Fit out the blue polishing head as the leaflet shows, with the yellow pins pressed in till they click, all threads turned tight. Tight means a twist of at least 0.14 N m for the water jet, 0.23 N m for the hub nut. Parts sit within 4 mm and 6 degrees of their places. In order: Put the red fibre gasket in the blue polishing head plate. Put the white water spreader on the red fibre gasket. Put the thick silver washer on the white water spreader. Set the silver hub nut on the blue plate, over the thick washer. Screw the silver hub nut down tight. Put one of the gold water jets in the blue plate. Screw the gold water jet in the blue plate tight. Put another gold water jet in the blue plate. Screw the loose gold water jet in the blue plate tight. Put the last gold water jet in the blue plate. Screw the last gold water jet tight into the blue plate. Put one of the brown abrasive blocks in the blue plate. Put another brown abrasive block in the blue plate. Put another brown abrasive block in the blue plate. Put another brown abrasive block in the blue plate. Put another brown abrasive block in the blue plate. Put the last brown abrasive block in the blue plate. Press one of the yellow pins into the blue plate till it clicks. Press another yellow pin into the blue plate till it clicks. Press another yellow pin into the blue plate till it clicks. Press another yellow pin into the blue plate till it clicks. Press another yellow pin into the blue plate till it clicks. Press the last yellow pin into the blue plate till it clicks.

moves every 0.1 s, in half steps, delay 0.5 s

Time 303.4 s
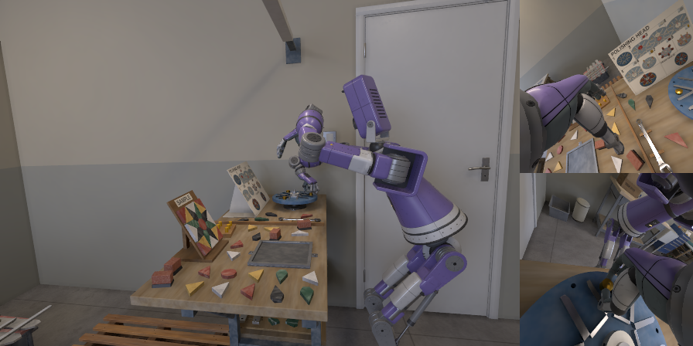C508 R569598694500600500558500419010t517529606i519563608m507544569r490540561e623537704 L536530621500600500598500480096t515512623i521394624m504394625r487393622e548517549

R502500501499610502500
R502500501500608503500
R502500501502604501500r500502499e577516481
R500500500500598500500
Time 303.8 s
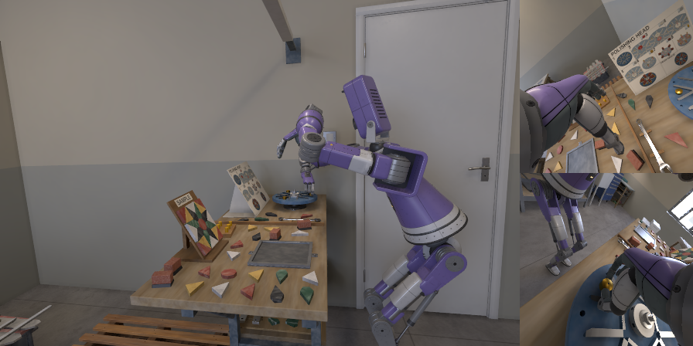C508 R569598695501600500482500402009t517529606i519564608m507544565r490541558e643539706 L536530621500600500598500480096t515512623i521394624m504394625r487393622e548517550

R500500500500592500500e542510486 Le500498500
R501500498500590500500
R501500498500588500500
R501500498500588500500
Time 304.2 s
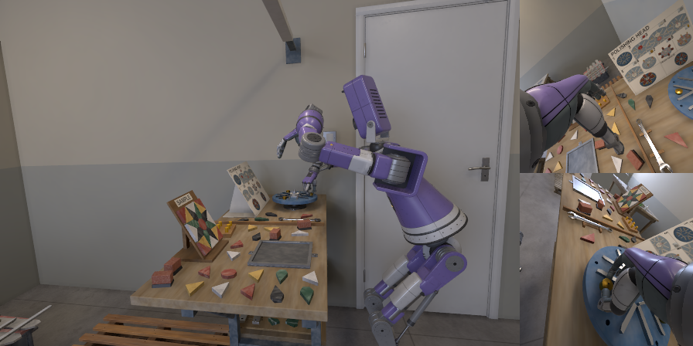C508 R569598695500600500417500444010t517529606i519564608m507545563r490542556e662542703 L536530620500600500598500480096t515512623i521394624m504394625r487393622e548517550

R501500498500596500500
R501500498500604500500
R501500498500608500500
R501500498500610500500
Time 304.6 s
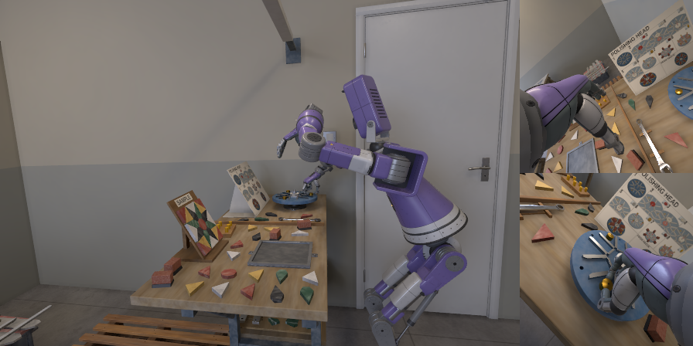C508 R570598695501600501400501508010t517529607i519564608m507545563r490544555e667543702 L536530621500600500598500480096t515512623i521394624m504394625r487393622e548517550

R500500500501612498500
R500500500501612498500e376480506
R500500500500612497500
R500498500501610496500
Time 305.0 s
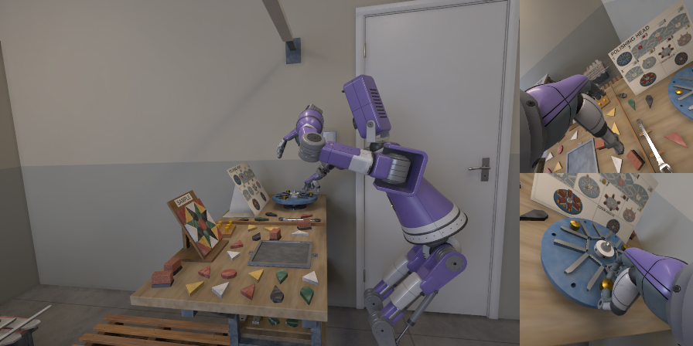C508 R570598695500600500429500570010t517529606i519564608m507545563r490544555e656541705 L536530621500600500598500480096t515512623i521394624m504394625r487393622e548517550

R500498500501578496500
R500498500502534497500
R500498500501508498500
hold
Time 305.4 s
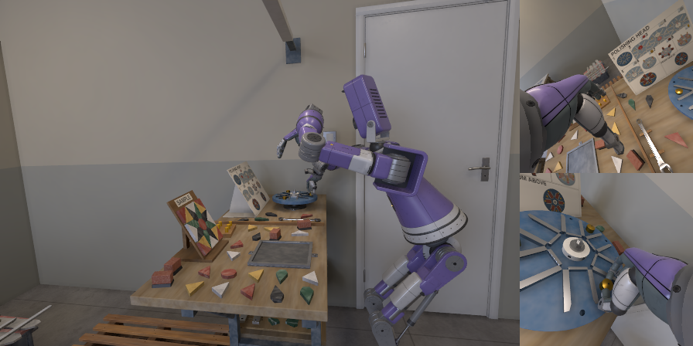C508 R570598695498600499500501600010t516529607i519563608m507545563r490544555e633538706 L536530620500600500598500480096t515512623i521394624m504394625r487393622e548517550

Rt503509496i501490495
Rt501504498i500495498
Rt500499500i501500500
R500500500498498499500i500501500
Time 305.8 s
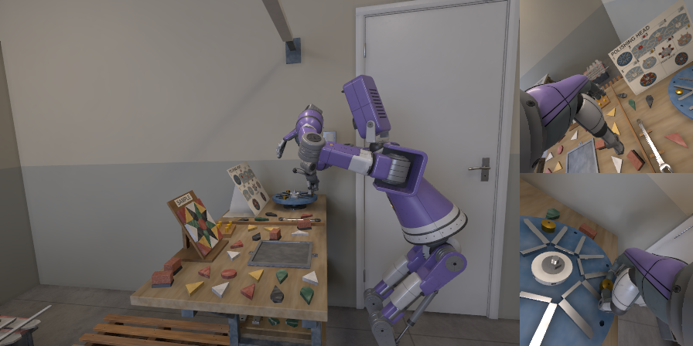C508 R570598694499600500543500590010t516529607i519563608m507545563r490544555e625538704 L536530620500600500598500480096t515512623i521394624m504394625r487393622e548517550

R502500501498494499500t499498500i500502500
R500500503500462500500t500498500
R500500503500422500500t499495500i500505500m500500501e564502511
R502500501500396500500t500495499i499504499m500499505r500498504
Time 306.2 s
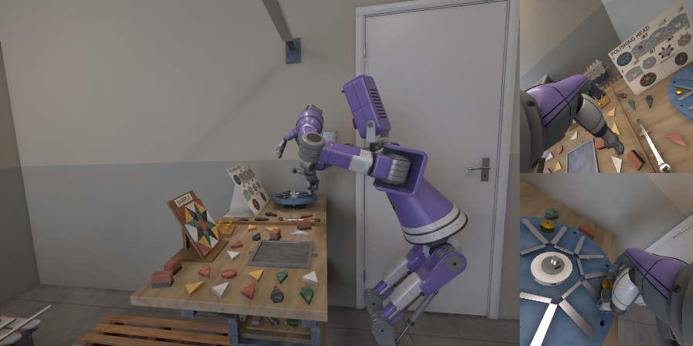C508 R570598694500600500543500590010t517529607i518564608m507545563r490544555e624538704 L536530620500600500598500480096t515512623i521394624m504394625r487393622e548517550

R500500500500390500500t500497499m500498507r500499505
R499502502500390500500t501500500m500499507r500499505
R499500502499390502500m499500506r500499505
R500500500499388502500r500499505e614520477
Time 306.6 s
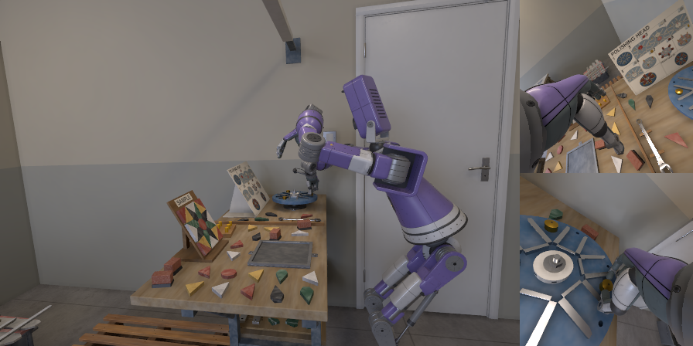C508 R570598695500600500533500594014t516527607i518566608m507545563r490544555e627538705 L536530620500600500598500480096t515512623i521394624m504394625r487393622e548517550

R500500500499392502500t500501500r500499504
R497500500499396502500m500500501
R497500500499406502500r500499501
R497500500499410502500
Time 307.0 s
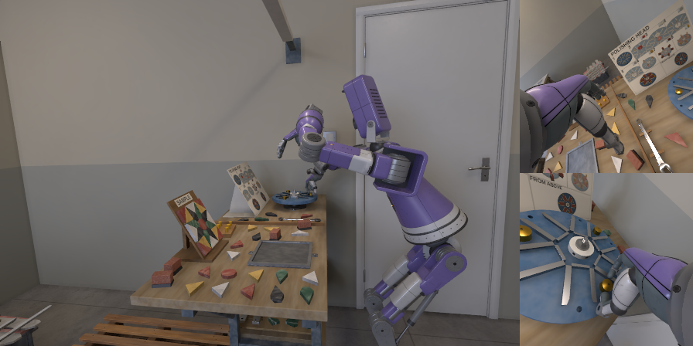C508 R570598695501600500449501586019t517523606i517570607m507543571r490542561e654541705 L536530620500600500598500480096t515512623i521394624m504394625r487393622e548517549

R497498500499412502500
R497498500499410502500
R497500500499406502500
R498500499500400500500
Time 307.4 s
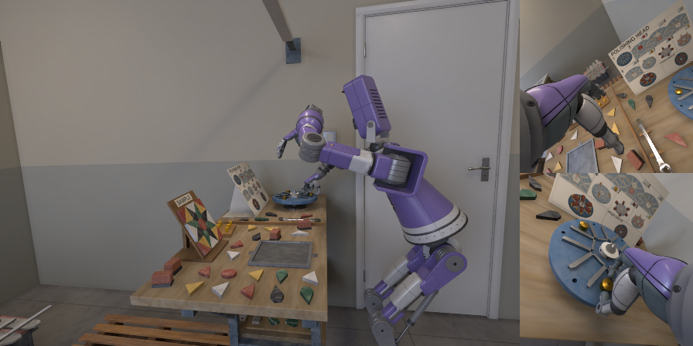C508 R570598695501600501404501527018t517524607i517570607m506543574r490541566e667542702 L536530620500600500598500480096t515512623i521394624m504394625r487393622e548517550

R498500496500394500500
R498500496500392500500
R500500497500386500500
R500500497500386500500e393486506
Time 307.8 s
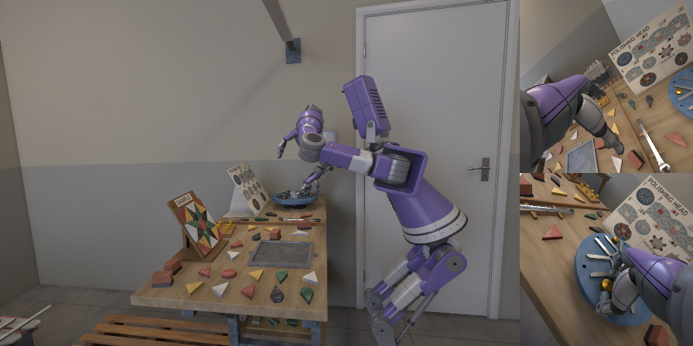C508 R569598695501600500406501465018t517524607i517570607m506543574r490540566e663541703 L536530620500600500598500480096t515512623i521394624m504394625r487393622e548517550

R500500497500388500500
R500498497501388498500e404484491
R504502498502388497500
R503500500501386498500e424486483
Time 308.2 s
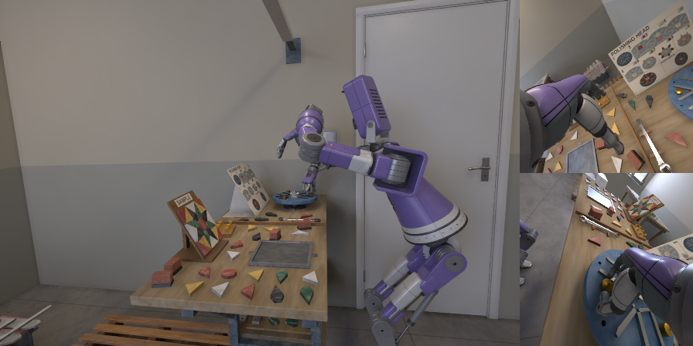C508 R569598695500600501457500410018t517524607i517570607m506543574r490540566e645540706 L536530620500600500598500480096t515512623i521394624m504394625r487393622e548517550

R503500500501388498500
R503500500503386500500
R503502500503388500500e466488489
R502502501503390500500
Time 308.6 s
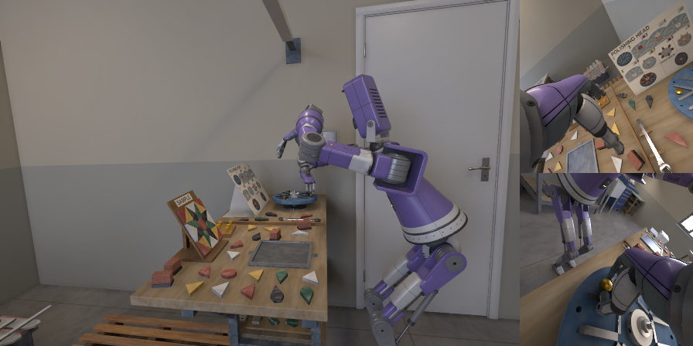C508 R569598694499600500536500407018t517524607i517570607m506543574r490540566e625538704 L536531620500600500598500480096t515512623i521394624m504394625r487393622e548517550

R502500501500418500500
R500500500500460500500
hold
R500500500
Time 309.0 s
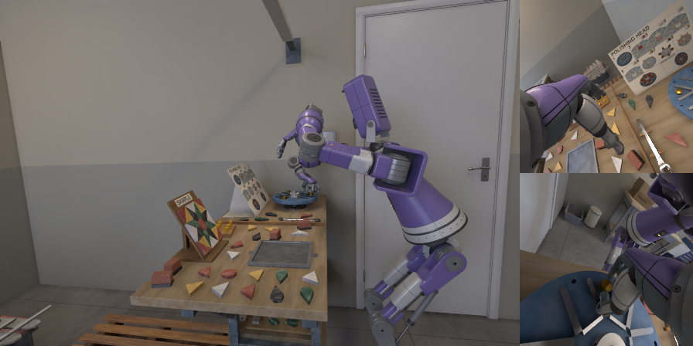C508 R570598694500600499592500461018t517524607i517570607m506543574r490540566e615535701 L536530620500600500598500480096t515512623i521394624m504394625r487393622e548517549

hold
Rt500505500i500495500
hold
R500500500500502500500t501504500i501495500
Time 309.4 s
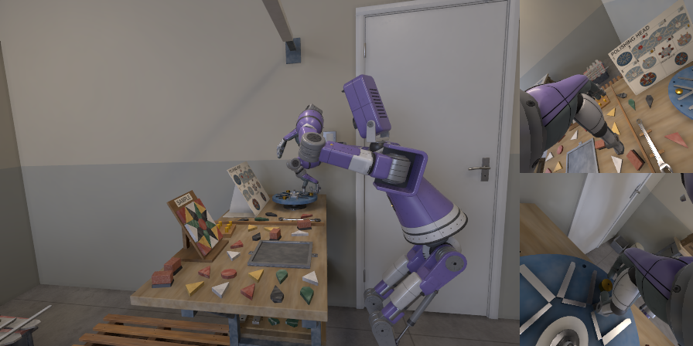C508 R570598694500600500600500508018t517524607i517570607m506543574r490540566e614535701 L536530620500600500598500480096t515512623i521394624m504394625r487393622e548517549

Rt500497500i500495500
R500500500500502500500t500497499i500499500
R500500500500502500500t500503498i500496498m500500499r500500499
R498500499500530500500t501509497i502492496m500500497r500500497
R497500500500570500500t501511497i502490495m500500497
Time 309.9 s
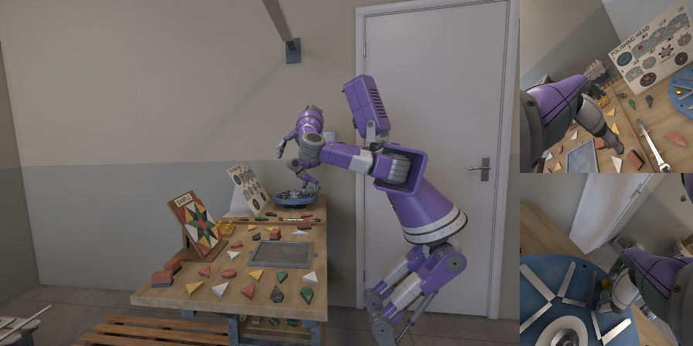C508 R570598694500600500600500507012t517527607i517566608m506543574r490540566e614535701 L536530620500600500598500480096t515512623i521394624m504394625r487393622e548517549

R497502500500600500500t501509497m500500497r500500497e514502505
R497502500500610500500t502511497i502488495m500500497r500500497
R499502502500610500500m500500497r500500497
R499502502500608500500t501510496m500500497r500500497
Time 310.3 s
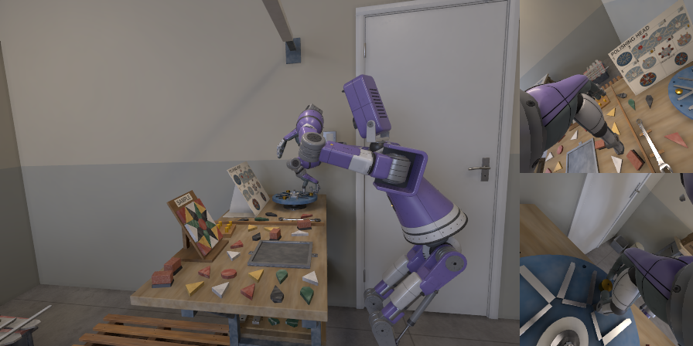C508 R570598694500600500600500504011t517527606i518564607m506543573r490540565e614535701 L536530620500600500598500480096t515512623i521394624m504394625r487393622e548517549

R500502503500608500500m500500497r500501497
R500502503500610500500
R500502503499610502500m500500497r500501498
R500502503499610502500
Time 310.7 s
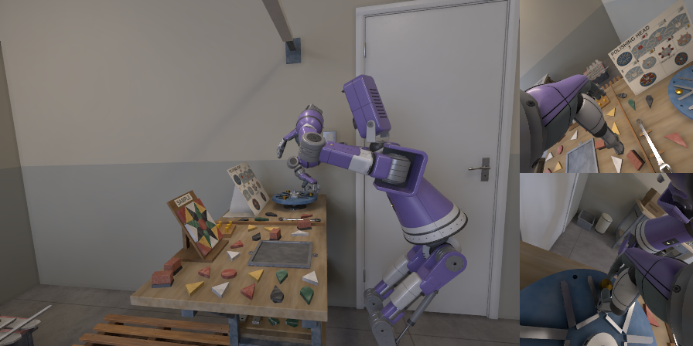C508 R569597694500600500579500439009t517529606i518564608m506543569r490540561e619536703 L536530620500600500598500480096t515512623i521394624m504394625r487393622e548517549

R502502501499610502500
R502504501500610500500m500501499r500501499
R502504501500610500500e596514485
R502502501499610502500
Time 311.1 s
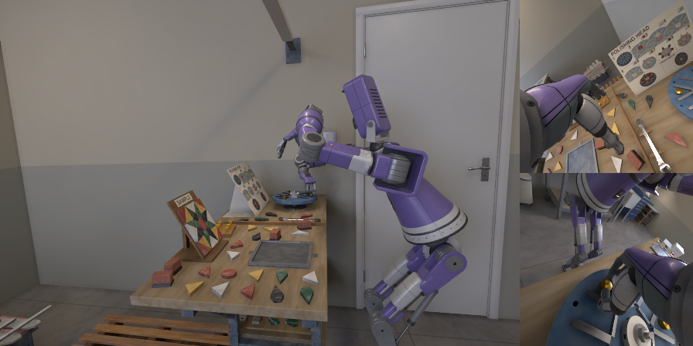C508 R569597694500600501513501401009t517529606i518564608m506543565r490541558e635539706 L536530620500600500598500480096t515512623i521394624m504394625r487393622e548517549

R503502500499604502500e574516481 Le499502502
R503502500499594502500
R501502498500590500500
R501504498500586500500
